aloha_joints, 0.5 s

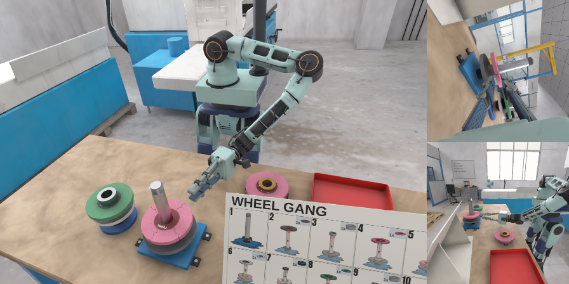R joints -83 93 -43 120 72 -50 127, 564 94 96, 97 -25 1, -1 0 100, 19. Torso joints 438. Base. Camera 1015 385 662, -73 -34 -59, -36 93 -9
[-1.444, 1.627, -0.750, 2.103, 1.265, -0.868, 2.220, 0.14, 0.438, 0.000, 0.000, 0.000]

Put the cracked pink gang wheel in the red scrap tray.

[-1.404, 1.632, -0.770, 2.081, 1.218, -0.858, 2.240, 0.14, 0.438, 0.000, 0.000, 0.000]
